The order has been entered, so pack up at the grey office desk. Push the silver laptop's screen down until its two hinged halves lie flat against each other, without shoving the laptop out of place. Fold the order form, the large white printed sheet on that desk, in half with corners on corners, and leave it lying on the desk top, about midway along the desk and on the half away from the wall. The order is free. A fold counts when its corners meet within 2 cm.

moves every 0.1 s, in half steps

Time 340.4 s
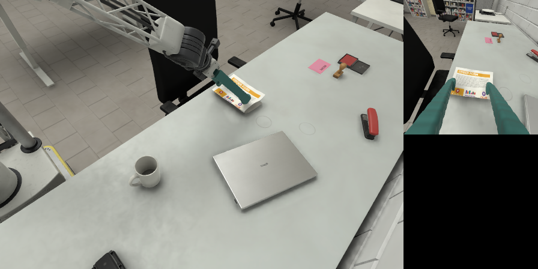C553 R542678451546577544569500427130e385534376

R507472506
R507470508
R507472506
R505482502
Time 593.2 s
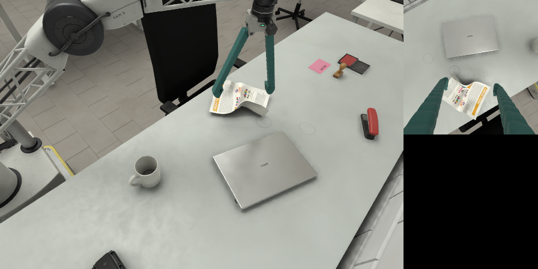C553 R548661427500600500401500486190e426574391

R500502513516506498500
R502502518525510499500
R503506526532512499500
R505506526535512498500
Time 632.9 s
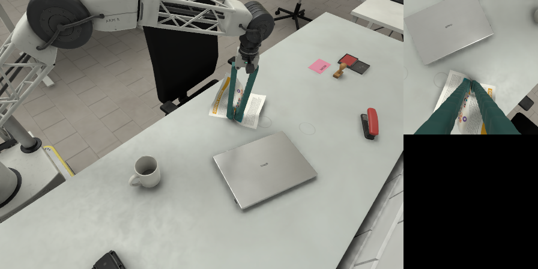C553 R543692425500600501401500513002e421568389

hold
hold
hold
R500506500
hold
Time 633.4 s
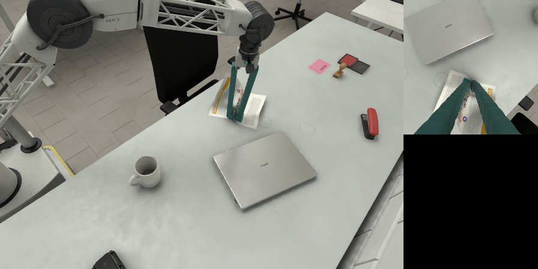C553 R543692425500600501401500513002e421568389

hold
R499504498
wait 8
R500504500500498500506
hold
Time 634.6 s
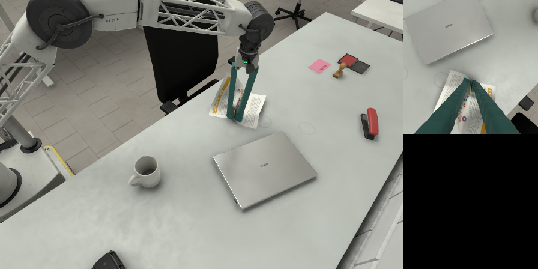C553 R543692425500600501401500513002e421568389

hold
hold
hold
hold
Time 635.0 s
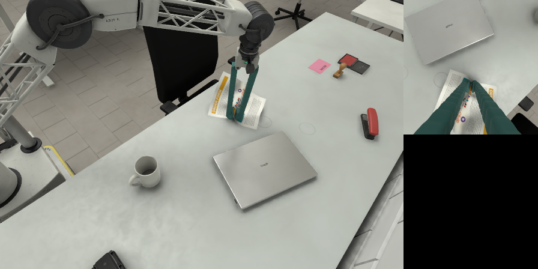C553 R543692425500600501401500512005e421568389

R499498498
R499486498
R500468500
R500454500
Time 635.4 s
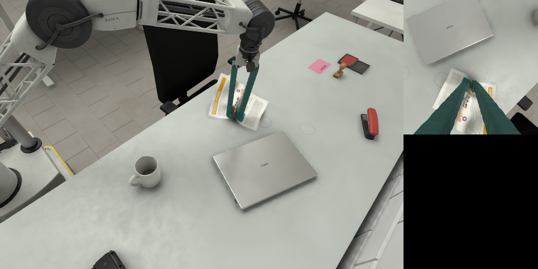C553 R544690425500600501401500512005e421568389

R498448501
R498446501
R498446501
R500446500
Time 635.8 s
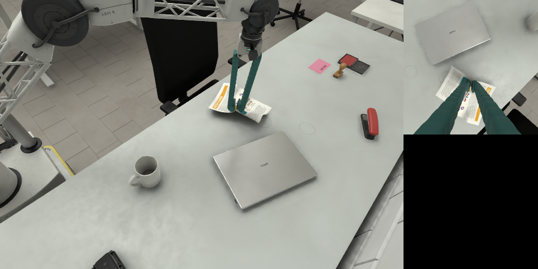C553 R543679425500600501401500512005e420566389

R500446500
R499446498
R499446498
R500448500
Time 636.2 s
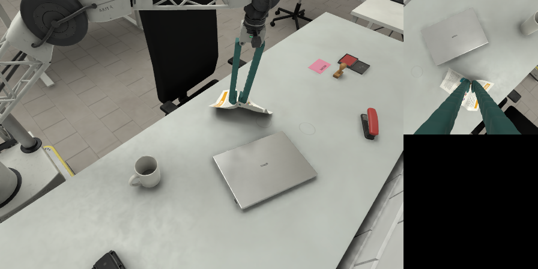C553 R544668425500600501401500512005e419566389

R498448501
R500448500
R500450500
R500458500
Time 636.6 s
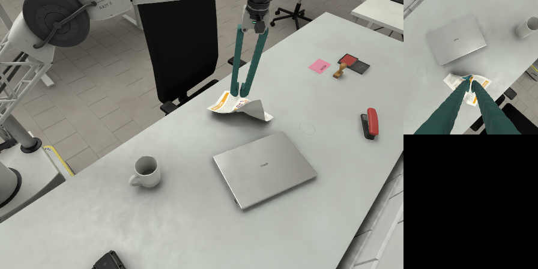C553 R544657425500600501401500512005e420567389

R497472499
R499488498
R500496500
R500500500
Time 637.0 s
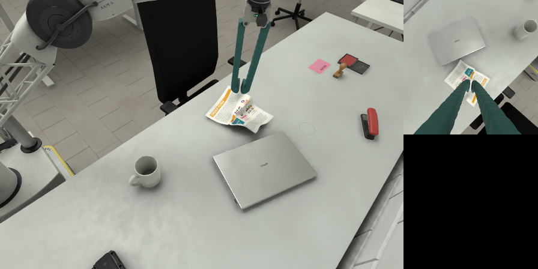C553 R543653425500600501401500512005e421568389

hold
hold
hold
hold
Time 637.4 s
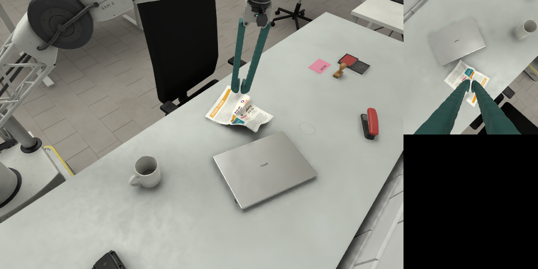C553 R543653425500600501401500512005e421568389

hold
hold
hold
hold
R501504504500506500536
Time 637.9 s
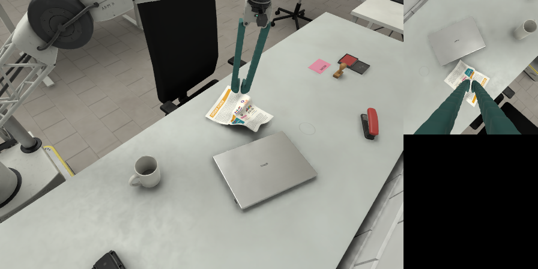C553 R543653425500600501401500512005e421568389

R505510509500512500500
R513520519498520501500
R519526523497526499500
R523532528499532498500
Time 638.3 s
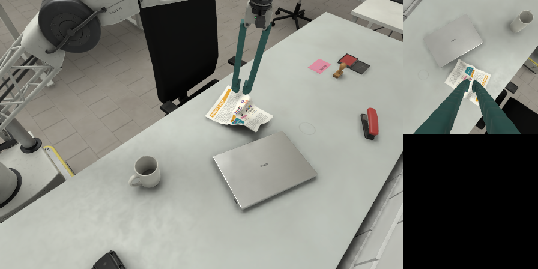C553 R546657428500600500403500525016e425573392

R523532528500534500500
R526536531500534500500
R524538532500532500500
R521532528499528498500
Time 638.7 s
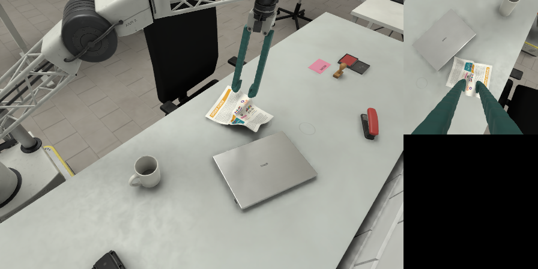C553 R551664434500600499411500545041e431583397

R520534525499520498500
R519536523500512500500
R520536518502508499500
R517536517
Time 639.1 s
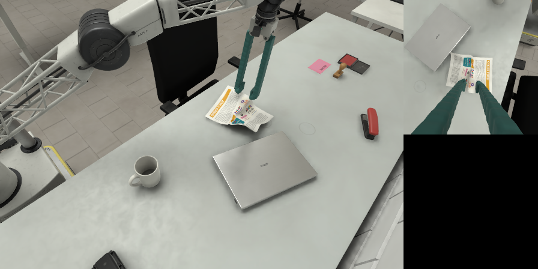C553 R555672439500600499418500557041e436592400

R514532516
R514532514
R507530508
R503524503
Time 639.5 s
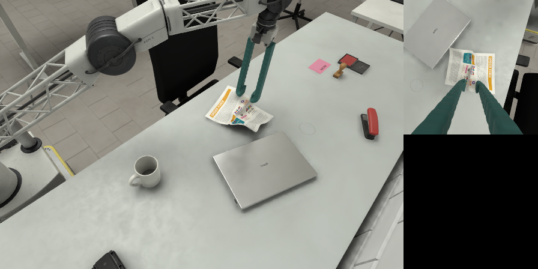C553 R558679442500600500418500558041e438597402

R500522500
R499522498
R499522498
R500522500
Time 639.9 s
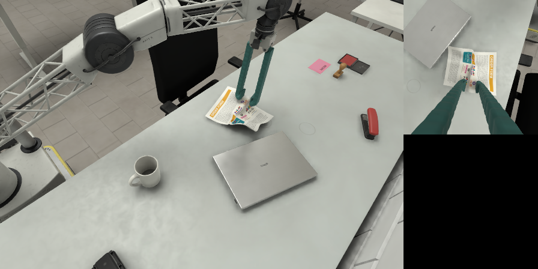C553 R558684442500600500418500558041e437595402

R500524500
R500522500
R500522500
R500522500
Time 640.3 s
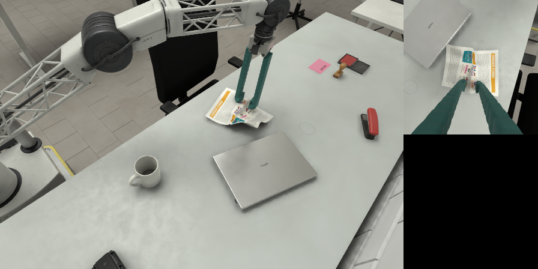C553 R558689442500600500418500558041e437594401

R497520499
R499512498
hold
R500500500
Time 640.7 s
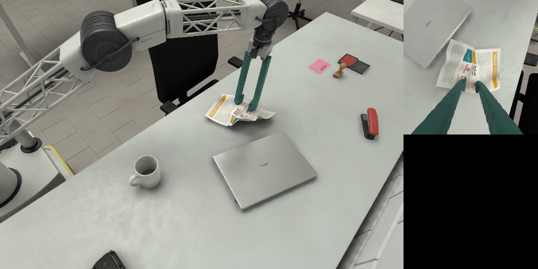C553 R558692442500600500418500558041e436593401

hold
hold
hold
hold
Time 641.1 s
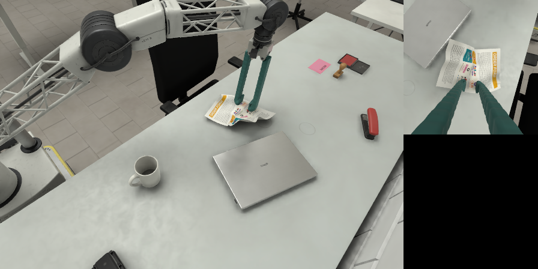C553 R558692442500600500418500558041e436593401

hold
hold
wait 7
R500502500
hold
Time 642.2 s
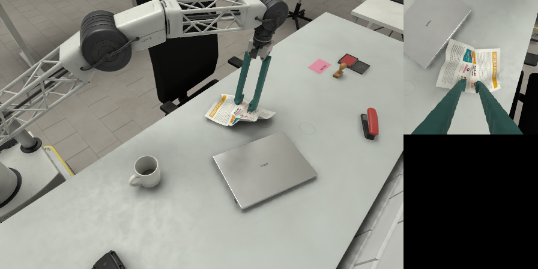C553 R558692442500600500418500558041e436593401

R499504498
hold
R500504500500500500492
hold
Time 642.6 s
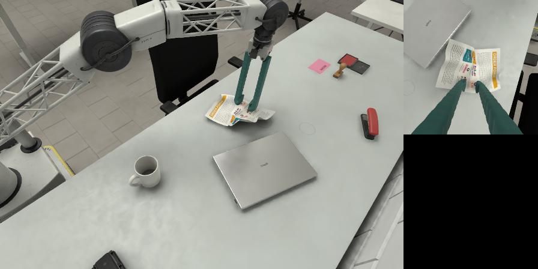C553 R558692442500600500418500558041e436593401

hold
R499504498
R497506499498500501490
R498504501
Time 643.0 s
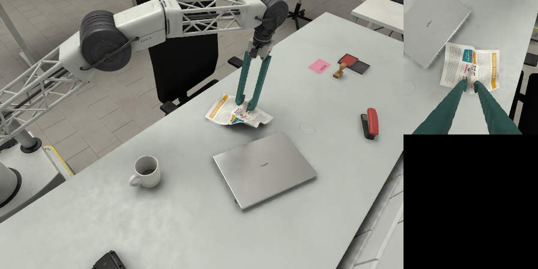C553 R558691442500600499418501558027e436593401

R499506503500500500500
hold
R500506500500500500492
R500504500
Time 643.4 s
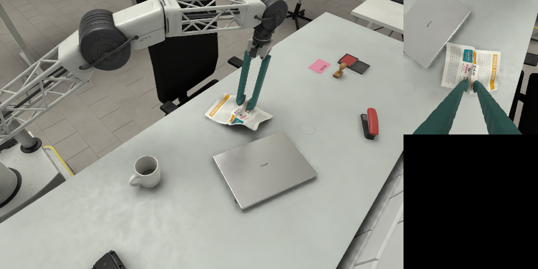C553 R558691442501600499418501558020e436592401

hold
hold
R499504498501500502492
hold
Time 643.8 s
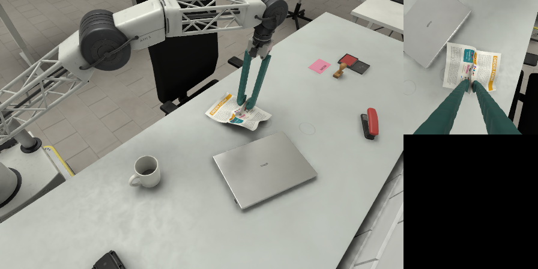C553 R558691442501600500418501558014e436593401

hold
R498504501
R500504500500500500494
R500504500500500500494
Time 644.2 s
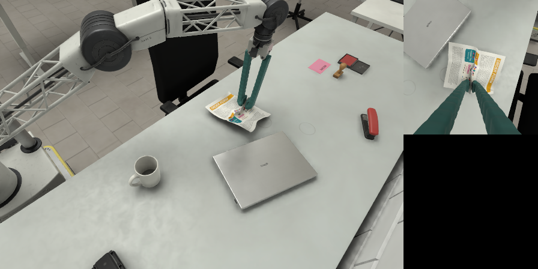C553 R558691442500600500418500558006e436593401

hold
hold
hold
hold
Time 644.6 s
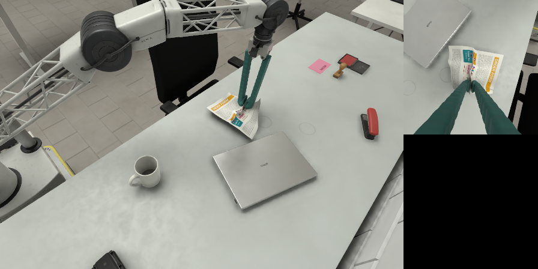C553 R558691442500600500418500558004e436594401

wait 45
R500504500
hold
hold
hold
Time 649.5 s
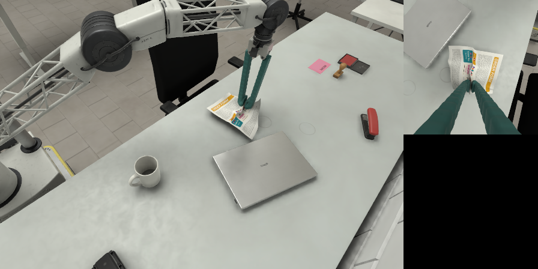C553 R558691442500600500418500558004e436594401

R500500500500500500510
R500496500500500500524
R500490500
R500486500500500500540
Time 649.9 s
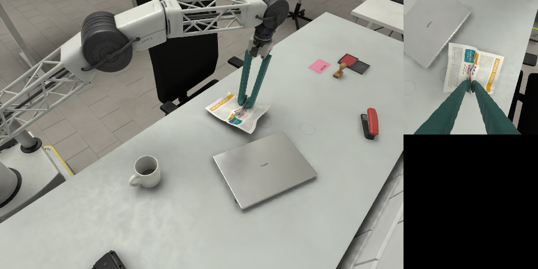C553 R558690442500600500418500558009e436594401

R500478500500500500540
R500474500500500500540
R497468499500500500534
R499466498
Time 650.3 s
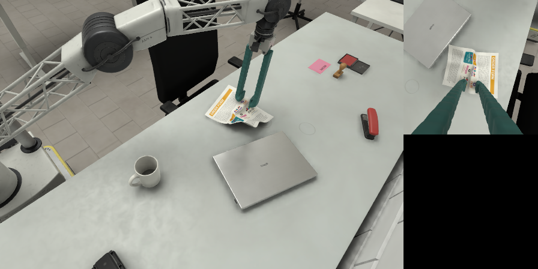C553 R558685442500600500418500558044e437595402

R497466499
R496466499500500500540
R488462496500500500540
R482456492500500500540
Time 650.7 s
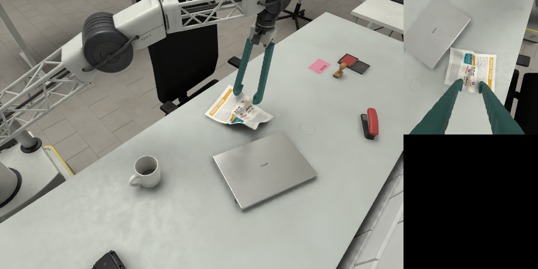C553 R557678442500600500418500558073e436594402

R476452487500500500537
R472450487500500500540
R465452485500500500540
R460452483500500500540
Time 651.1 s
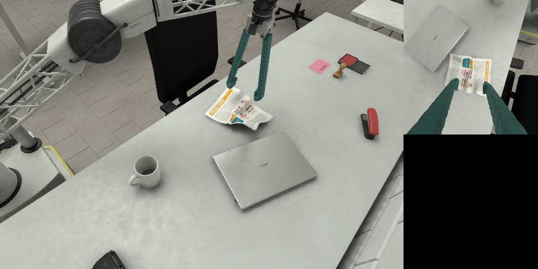C553 R551668440501600500418501558109e430583399

R445446478500500500540
R435444475500500500540
R440450477500500500540
R458466484499500503540
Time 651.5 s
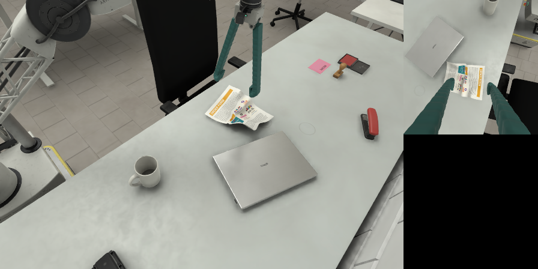C553 R540658435501600500418501558145e417565394

R478482491499500503540
R492494496499500503536
hold
hold
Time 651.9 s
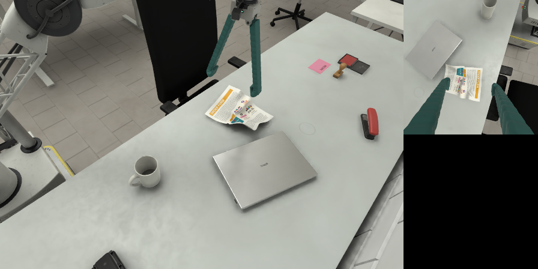C553 R537656434500600499418501558181e415563394

hold
R510522492500502500479
R524548483500506500500
R535570474502508499500
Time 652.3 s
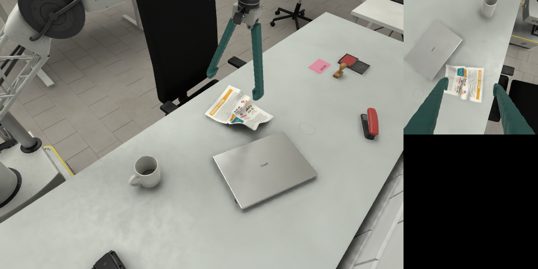C553 R539660432500600499419500559187e417565393

R537574472502508499500
R530564476502506499500
R520554486499506498500
R512538491499504498500
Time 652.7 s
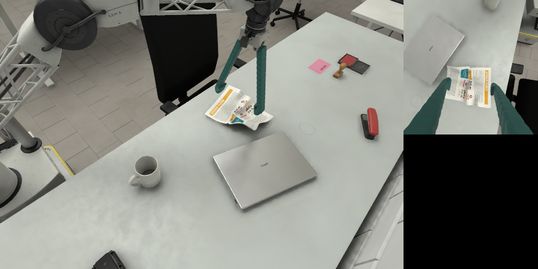C553 R546674428499600500422499563168e423570391

R504530494
R503530497
R499528498
R500530500
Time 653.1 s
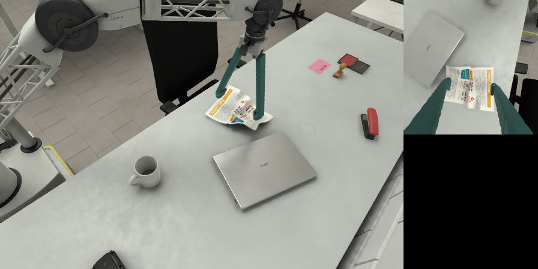C553 R546680427500600500423500564168e423571391

R500528500
R498530501
R500530500
R500530500
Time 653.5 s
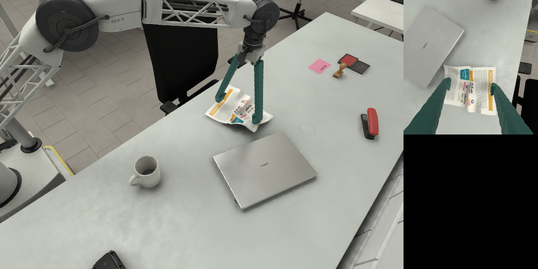C553 R546687427500600500423500564168e423571391

R499530498
R499526498
R499522498
R498514501
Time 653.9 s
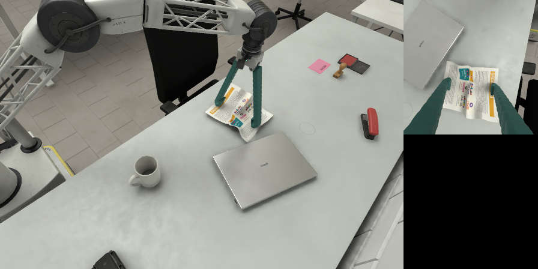C553 R546693427500600500423500564168e424572391

hold
hold
hold
hold
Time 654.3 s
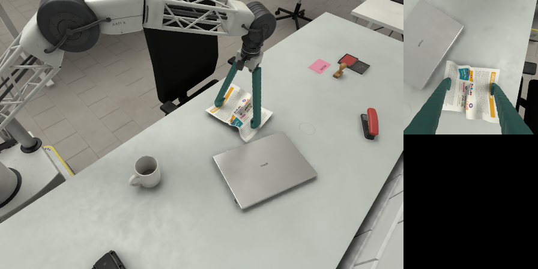C553 R546694427500600500423500564168e424572391

R500500500
R500502500
R500504500
R499504498
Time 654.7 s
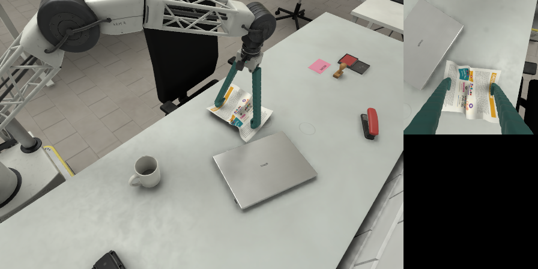C553 R546694427500600500423500564168e424572391

R499504498
hold
R500502500500500500492
hold
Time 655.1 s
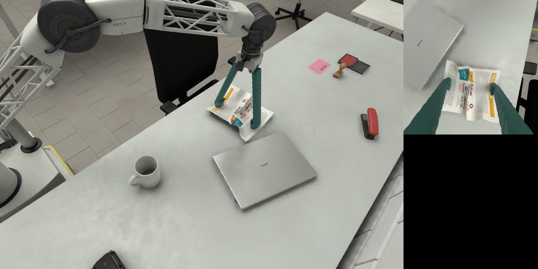C553 R546695427500600500423500564168e424572391

R500502500500500500490
R500502500500500500490
R500502500500500500490
R498502501500500500490
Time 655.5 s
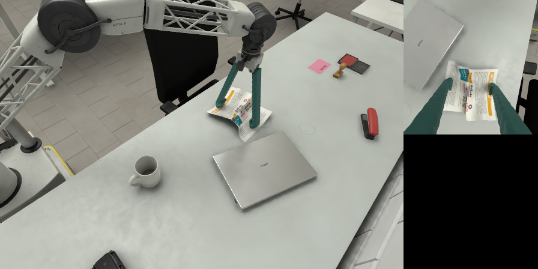C553 R546694427500600500423500564156e424572391

R497504499500500500490
R499504498500500500491
R500504500500500500490
R500504500
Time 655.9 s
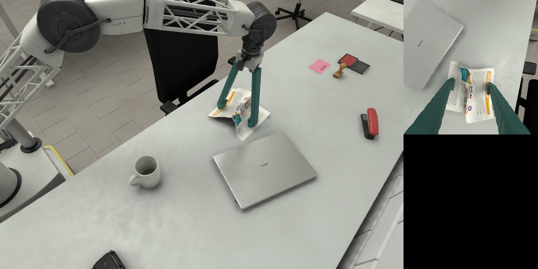C553 R546694427500600500423500564136e424572391

R500504500500500500497
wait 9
R500504500500500500492
hold
hold
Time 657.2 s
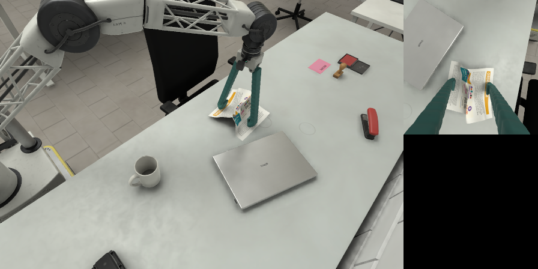C553 R546694427500600500423500564132e424572391

hold
hold
hold
R500504500500500500493
